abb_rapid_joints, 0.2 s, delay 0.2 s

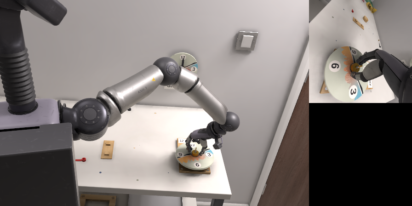R joints 127 55 -69 77 -118 85 18, 183 -554 61, 0 0 -100, 70 71 0, 31, tips 12 18 105, 20 61 105, 6 61 106, -8 34 55. Torso joints 784. Base. Camera -613 -147 830, 81 -23 -54, -24 -97 6
MoveAbsJ [126.7,54.6,-68.8,76.7,-117.6,84.7,17.9], vmax, fine, tool0;
g_MoveTo 30.8;
Set_thumb [12.3,17.5,104.5];
Set_index [19.7,60.8,105.4];
Set_middle [5.5,61.1,105.5];
Set_ring [-8.1,33.8,55.4];
Set_torso [783.6];
Set_base [0.0,0.0,0.0];

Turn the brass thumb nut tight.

MoveAbsJ [126.9,54.6,-69.1,77.0,-117.0,84.5,18.3], vmax, fine, tool0;
g_MoveTo 18.9;
Set_thumb [13.4,20.6,104.6];
Set_index [19.8,52.3,105.5];
Set_middle [5.5,50.8,105.6];
Set_ring [-8.1,33.6,55.1];
